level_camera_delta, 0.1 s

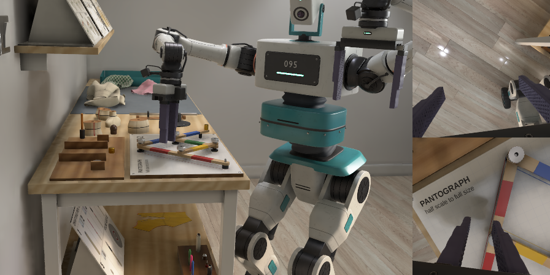R -106 370 1453, -3 100 -9, 45 9 89, 37. L 380 179 1142, 0 100 0, -76 0 65, 128. Base. Camera 452, 1 24 97, 100 -3 0

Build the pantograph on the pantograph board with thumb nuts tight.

R463502490493464508500 L500500500 B500500500
